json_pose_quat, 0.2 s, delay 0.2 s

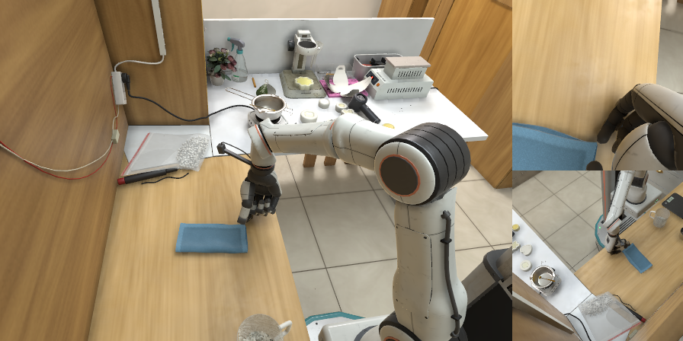R 330 -416 28, 32 59 -74, -35 -65 -67, 16, tips 24 40 154, 24 92 156, 9 63 99, -14 57 89, -31 56 80. Camera 433 153 809, -16 -70 -69, -98 17 5
{"arm": {"position": [0.330, -0.416, 0.028], "rotation": [0.347, -0.905, 0.231, -0.091], "gripper": 0.016, "thumb": [0.024, 0.040, 0.154], "index": [0.024, 0.092, 0.156], "middle": [0.009, 0.063, 0.099], "ring": [-0.014, 0.057, 0.089], "little": [-0.031, 0.056, 0.080]}}

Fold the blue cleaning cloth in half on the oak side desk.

{"arm": {"position": [0.332, -0.409, 0.081], "rotation": [0.308, -0.924, 0.215, -0.079], "gripper": 0.029, "thumb": [0.024, 0.032, 0.155], "index": [0.023, 0.102, 0.156], "middle": [0.009, 0.061, 0.106], "ring": [-0.014, 0.057, 0.094], "little": [-0.031, 0.056, 0.082]}}
